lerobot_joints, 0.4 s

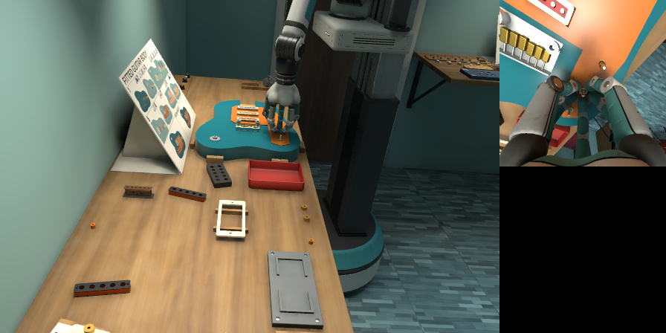R joints -55 48 103 -1 28 -96, 357 426 62, 1 0 -100, -88 48 -1, 20, tips 0 -18 146, 17 -5 146, 10 14 147, -11 14 146, -17 -5 146. Torso joints 830. Base. Camera 600 1634 600, -11 -87 -49, -99 9 7
{"j1.pos": -55.2, "j2.pos": 48.4, "j3.pos": 103.3, "j4.pos": -0.7, "j5.pos": 28.0, "j6.pos": -95.6, "grip.pos": 12, "thumb_x.pos": 0.0, "thumb_y.pos": -17.8, "thumb_z.pos": 146.5, "index_x.pos": 16.8, "index_y.pos": -5.3, "index_z.pos": 146.5, "middle_x.pos": 10.2, "middle_y.pos": 14.3, "middle_z.pos": 146.9, "ring_x.pos": -10.8, "ring_y.pos": 14.4, "ring_z.pos": 146.1, "little_x.pos": -16.5, "little_y.pos": -5.4, "little_z.pos": 146.4, "t1.pos": 830.5, "forward.pos": 0.0, "left.pos": 0.0, "turn_left.pos": 0.0}

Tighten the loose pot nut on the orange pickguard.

{"j1.pos": -55.1, "j2.pos": 48.5, "j3.pos": 103.2, "j4.pos": -0.1, "j5.pos": 28.0, "j6.pos": -145.1, "grip.pos": 13, "thumb_x.pos": 0.0, "thumb_y.pos": -17.6, "thumb_z.pos": 146.5, "index_x.pos": 17.1, "index_y.pos": -5.6, "index_z.pos": 146.8, "middle_x.pos": 10.2, "middle_y.pos": 14.1, "middle_z.pos": 146.8, "ring_x.pos": -10.9, "ring_y.pos": 14.4, "ring_z.pos": 146.1, "little_x.pos": -16.6, "little_y.pos": -5.5, "little_z.pos": 146.3, "t1.pos": 830.5, "forward.pos": -0.2, "left.pos": 0.0, "turn_left.pos": 0.0}
